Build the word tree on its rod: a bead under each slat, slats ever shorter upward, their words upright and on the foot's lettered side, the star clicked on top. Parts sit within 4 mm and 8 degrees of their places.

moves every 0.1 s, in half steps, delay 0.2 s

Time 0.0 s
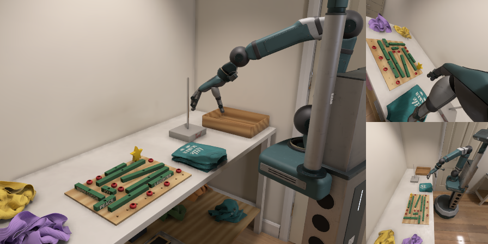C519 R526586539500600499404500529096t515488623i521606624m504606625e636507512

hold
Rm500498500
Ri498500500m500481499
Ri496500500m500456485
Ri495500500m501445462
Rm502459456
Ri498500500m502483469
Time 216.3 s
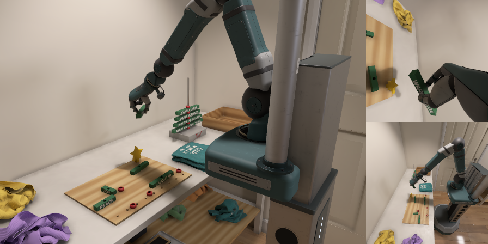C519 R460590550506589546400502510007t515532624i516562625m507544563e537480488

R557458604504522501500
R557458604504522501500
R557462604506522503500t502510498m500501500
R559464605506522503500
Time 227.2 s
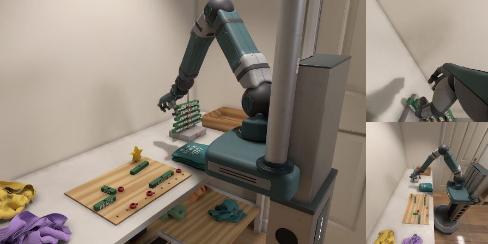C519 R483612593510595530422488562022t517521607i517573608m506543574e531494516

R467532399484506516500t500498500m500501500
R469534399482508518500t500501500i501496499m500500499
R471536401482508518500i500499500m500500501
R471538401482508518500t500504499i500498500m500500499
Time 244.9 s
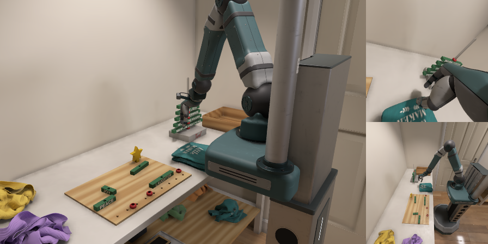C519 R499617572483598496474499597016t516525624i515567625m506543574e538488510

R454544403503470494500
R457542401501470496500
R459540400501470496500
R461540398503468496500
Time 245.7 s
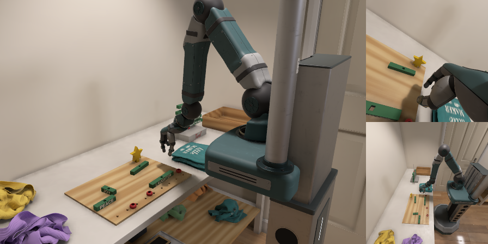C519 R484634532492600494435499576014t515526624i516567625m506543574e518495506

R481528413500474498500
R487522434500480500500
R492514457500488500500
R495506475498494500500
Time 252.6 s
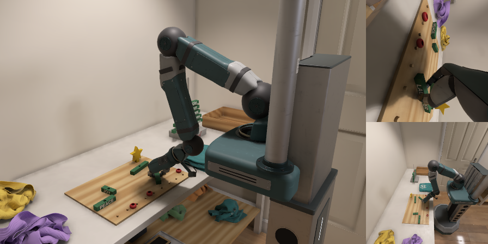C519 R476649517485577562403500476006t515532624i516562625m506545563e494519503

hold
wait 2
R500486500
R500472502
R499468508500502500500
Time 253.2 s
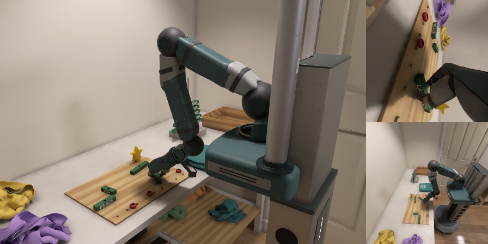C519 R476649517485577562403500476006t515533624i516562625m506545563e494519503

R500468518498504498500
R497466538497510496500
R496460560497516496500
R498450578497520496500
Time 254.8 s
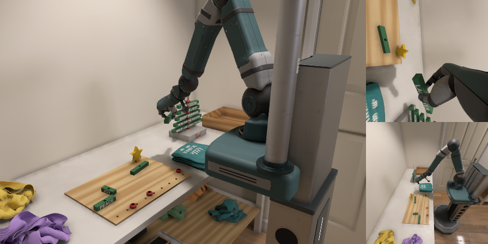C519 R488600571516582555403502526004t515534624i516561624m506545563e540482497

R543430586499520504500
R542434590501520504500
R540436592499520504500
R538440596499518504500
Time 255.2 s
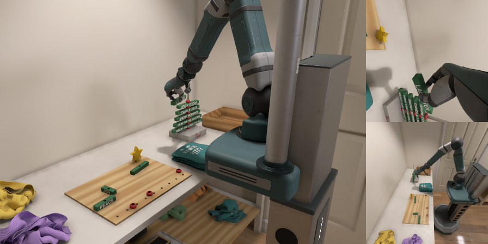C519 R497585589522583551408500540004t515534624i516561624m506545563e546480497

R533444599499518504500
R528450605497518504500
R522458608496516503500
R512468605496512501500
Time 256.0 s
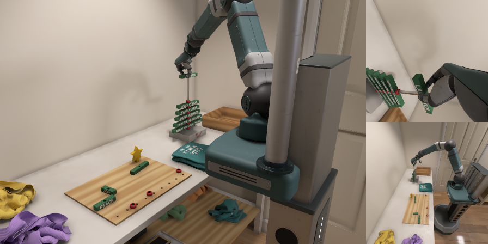C519 R506568627529586541419499559004t515534624i516561624m506545563e545488513

R499500508
R500498502502500500500
hold
hold
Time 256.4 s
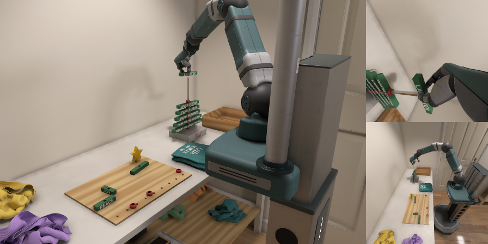C519 R506567633529587539421499561004t515534624i516561624m506545563e544492518

hold
hold
R498508500
R496514501502498500500t501508497i501492498
R496516501
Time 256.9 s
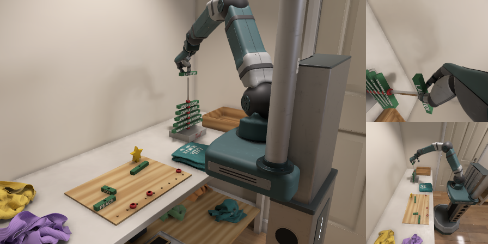C519 R506567633529587540420499561004t515534624i516561624m506545563e544491518

R498512500
R500512500
R500512500
R500512500
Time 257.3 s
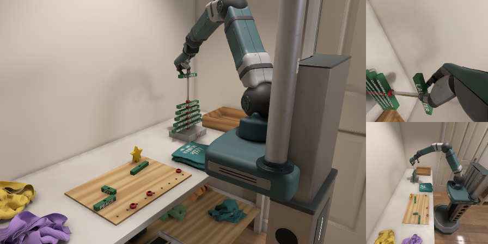C519 R505570633529586541420498560004t516534623i516562625m506545563e543492519

R500512498
R500514498
R500516500
R500516500
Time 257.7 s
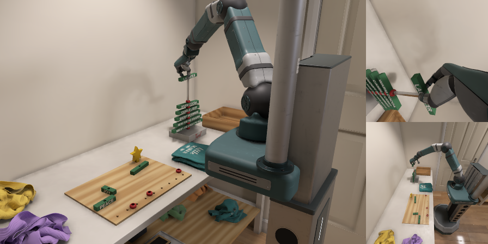C519 R505572633529586541420498560005t515534623i515562625m506545563e543493519

R498514500
R498510500
hold
hold
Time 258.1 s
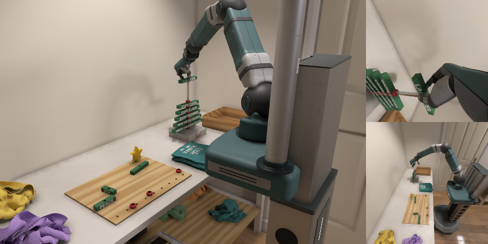C519 R505575633529586541420498560006t515532624i515562625m506545563e543494520

hold
hold
R500510500
R500524502
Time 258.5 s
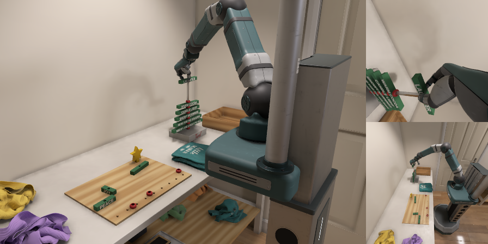C519 R505576633529586541420498560007t515532624i515562625m506545563e543494521

R500542502
R500556502
R500568500
R498572500
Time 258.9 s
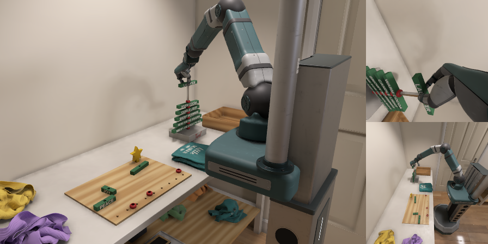C519 R505583633529586541420498560007t516532624i515562625m506545563e542496523

R498566500
R500554500
R500540500
R498528500
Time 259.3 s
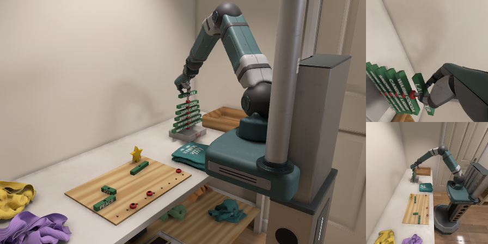C519 R505597633529586541420498560007t516532624i515562625m506545563e540501528

R498514500
hold
hold
Rt500510498
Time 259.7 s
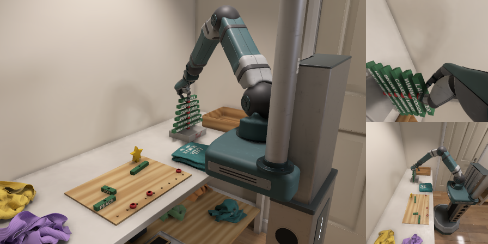C519 R505601633529586541420498560007t516532624i515562625m506545563e539502529

Rt500505500i501498500m500500501
Rt499490503i499515503m500500502
Rt499473502i498529502m500499504
R500502502t499464500i499532500m500498508
Rt501466497i501528496m500499509
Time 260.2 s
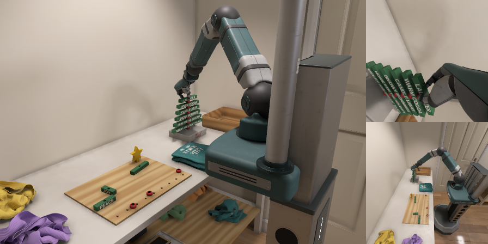C519 R505601633529586541420498560016t515527626i515571627m506545564e539503529

Ri502517496
Rm500501504
Rt500496499i500503499
hold
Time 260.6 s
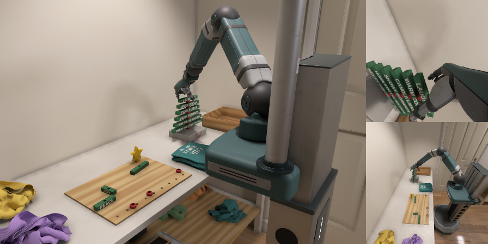C519 R505601633529586541420498560068t515490624i515603625m506543573e539503529

hold
hold
R492492485t500506502i500495502
R480488467500498502500t500512502i500489502
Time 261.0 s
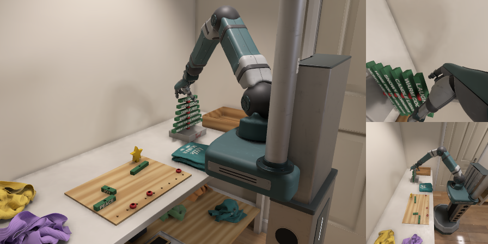C519 R505601633529586541420498560072t515487623i515605624m506544575e539503529

R464490439497496504500t500511501i500489501
R454500417493494505500t500511499i500488496
R450510405493494507500t500508495i500490491
R451518399493494507500t500510490i501487483
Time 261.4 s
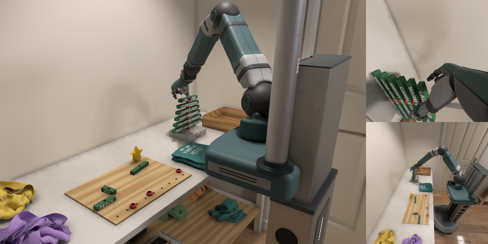C519 R500599625526587541419497558054t515499625i515593626m506544575e539499525

R453526395491492505500t501512484i501489486
R456530393492490503500t501510486i501490491
R458532392490490503500t501511492i500497498
R462532392490492503500t499503497i500495500
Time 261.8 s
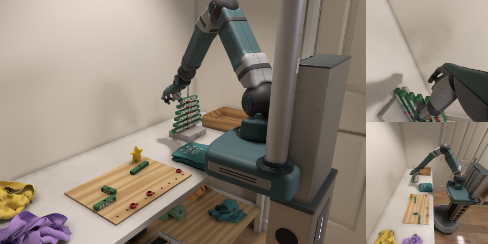C519 R490604603521590538416497554032t517514612i516577609m506544575e536493517

R464534392491492505500t500504499i500499500
R466536391491492505500t499501499i500498499m500500499
R470536391489492505500t500503500i500499500
R472536389489492505500t500499500i500498500
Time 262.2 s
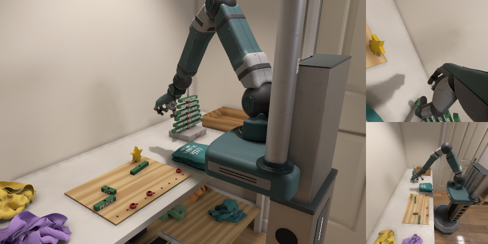C519 R483610581516593533413497549023t516520607i517572608m506544575e533490511

R472536389489492505500t501502499i501495499m500500498
R472536389489492507500t500501500i500499500m500500501
R475536388487494506500t500504499i500498499m500500499
R477536388485494506500t500501501i499502501m500500501
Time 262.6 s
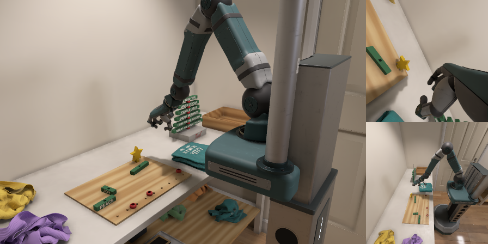C519 R476619556510596527410497543019t517522606i517568607m506544573e527489504

R477536388485494508500
R477534388485496508500i500502501
R477534388485496508500t500499500i500501500
R479534386483496508500
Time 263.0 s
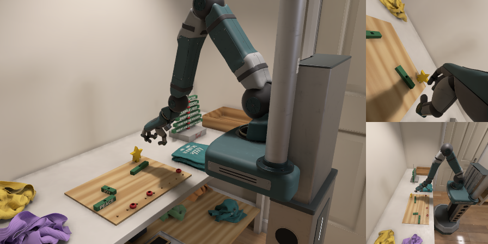C519 R472625536505598519409496540018t517524607i517570608m506544574e522490501

R479534386483496508500
R479534386481496508500
R479534386481496508500
R479534386479496507500
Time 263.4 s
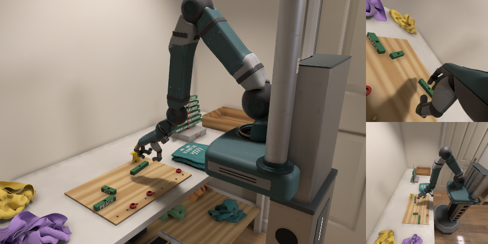C519 R468633513499600507408496538019t516523607i517571608m506544574e513494495

R479534386477498507500
R481534386477498505500
R482532395477498505500
R482528405479500503500
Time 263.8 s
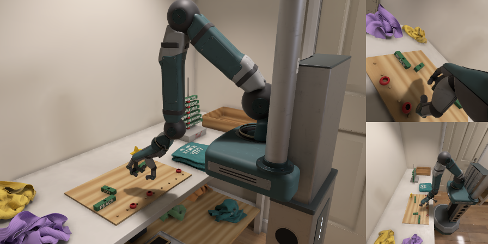C519 R464641487494599490407498536019t516523607i517571608m506544574e500501484

R485520427484500502500
R490514452490500503500
R497508475
R499502490
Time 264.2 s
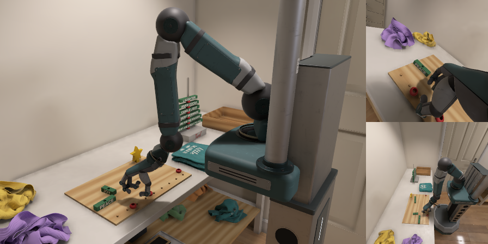C519 R461645472492598479407500537019t516523607i517571608m506544574e495506475

hold
hold
hold
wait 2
R495512491500498500500
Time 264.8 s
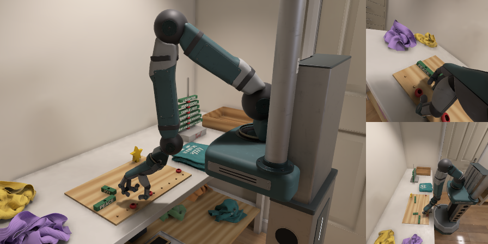C519 R461645471491597479407500536019t516523607i517571608m506544574e494507475

R494524483500496500500
R496528487
R499524494500498500500
R500520498
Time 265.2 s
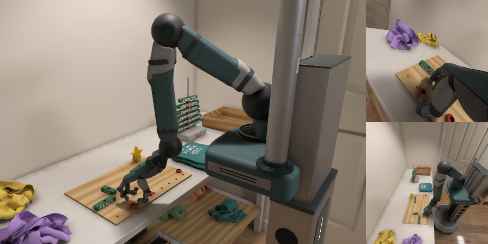C519 R460649468492597478406500535019t516523607i517571608m506544574e492509474

R500518500
R500514500
R500510500
hold
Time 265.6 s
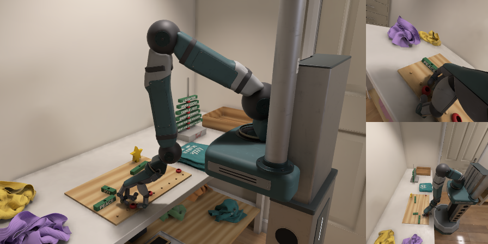C519 R460653468492597478406500534019t516523607i517571608m506544574e489514473

hold
Rt501505500i501495500
hold
Ri501495500
Ri500495500
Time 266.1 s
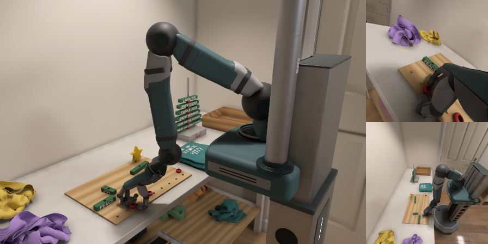C519 R460654468492597478406500534018t517524606i517570608m506544574e488515473

Rt500501500i500495500
Rt500502500i500495500
Rt500499499i500499499
Rt500502498i501498498m500500498
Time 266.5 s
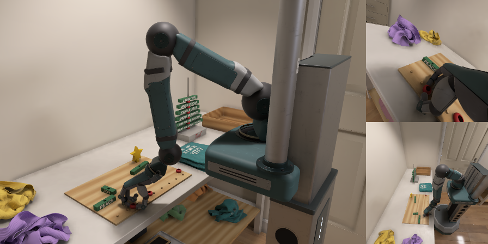C519 R460654468492597478406500534011t517528607i518563608m506544574e488515473

Rm500500497
Rt500504499i500496499m500500497
Rt500502500m500500497
Rt500502500m500500497
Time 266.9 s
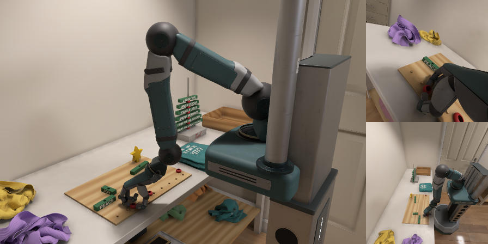C519 R460654468492597478406500534010t517529605i518563607m506544572e488515473

Rm500500497
R500498500i501496498m500500497
R500486500
R502472502m500500497
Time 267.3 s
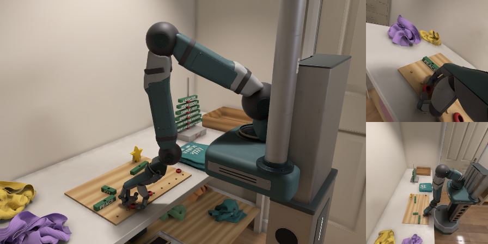C519 R460654468492597478406500534009t518529607i518563608m506544568e488515473

R503468506500502498500
R504468515500504498500
R505470537500510498500
R508470560500516498500
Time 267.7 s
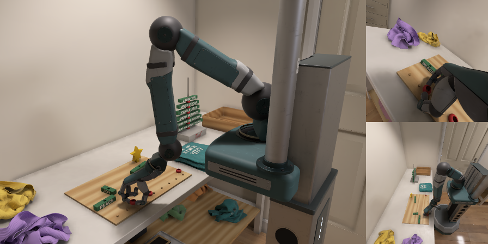C519 R460648469492597478406500535009t518529607i518563608m506544565e493509474

R514464580501522496500
R518456595501526496500
R521452604501528496500
R522452606502528498500
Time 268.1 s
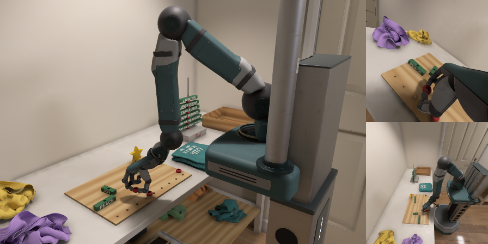C519 R462641482491597479412502547009t518529607i518563608m506544565e501501483

R524450606502528498500
R526448604502528498500
R526446604502526498500
R526446604502526498500
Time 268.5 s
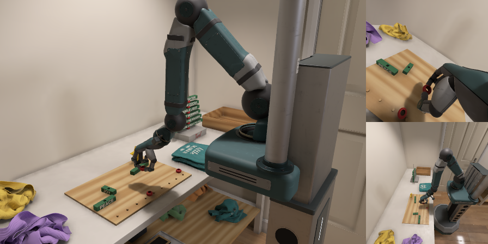C519 R466632500489598481421503561009t518529607i518563608m506544565e510494489

R528444607502524498500
R530444605504524499500
R530444605504524501500
R530444605504524501500
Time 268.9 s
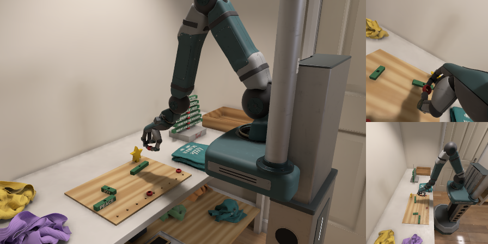C519 R471621521487598484434503575009t518529607i518563608m506544565e524486493

R532444605504522501500
R535444603504522499500
R535446603504522499500
R537446604504520501500
